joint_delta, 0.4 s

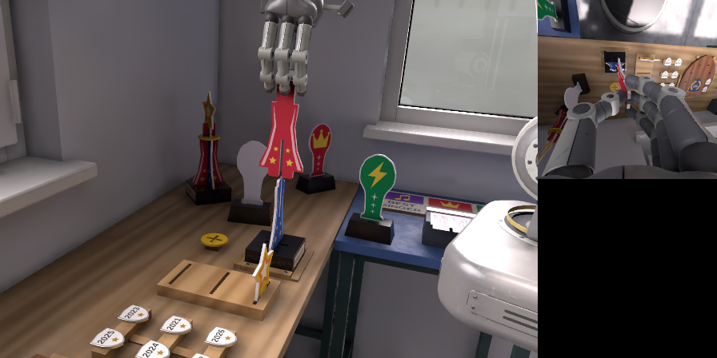R joints 17 9 10 96 -21 94 -147, 530 -26 369, -5 17 -98, -32 93 18, 0, tips 0 -13 175, 30 4 176, 0 10 179, -30 7 177. Torso joints 688. Camera 33 693 473, 56 -77 -32, -80 -60 5

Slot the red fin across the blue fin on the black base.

R500508499522515462511501t500506497i500500500m500490495r500500500
